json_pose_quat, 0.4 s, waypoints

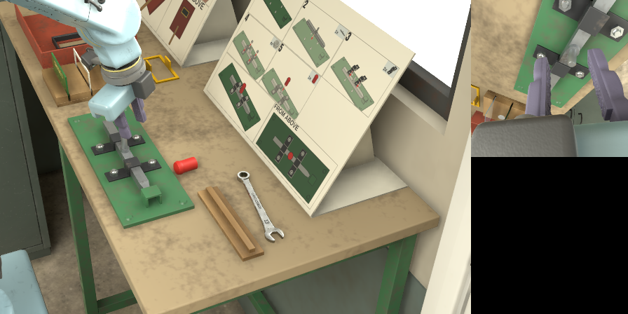R 402 208 1014, 20 3 -98, -80 -57 -18, 33. Camera 111 -741 1667, 36 72 -60, 90 -43 2
{"arm": {"position": [0.402, 0.208, 1.014], "rotation": [0.059, -0.882, 0.461, -0.081], "gripper": 0.033}}

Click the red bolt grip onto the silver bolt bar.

{"arm": {"position": [0.434, 0.181, 1.011], "rotation": [0.038, -0.979, 0.129, -0.153]}}
